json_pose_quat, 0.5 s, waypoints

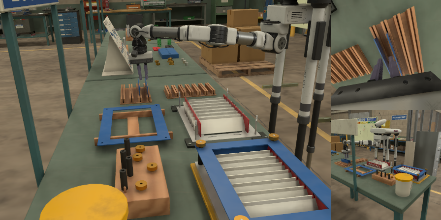R 901 21 100, -6 1 -100, 99 -14 -6, 18. Base. Camera 960 1506 488, -10 -93 -36, -99 12 -3
{"arm": {"position": [0.901, 0.021, 0.100], "rotation": [0.023, -0.755, -0.655, 0.020], "gripper": 0.018}, "base": [0.000, 0.000, 0.000]}

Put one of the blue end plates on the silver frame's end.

{"arm": {"position": [0.928, -0.003, 0.098], "rotation": [0.002, -0.707, -0.707, 0.001]}}
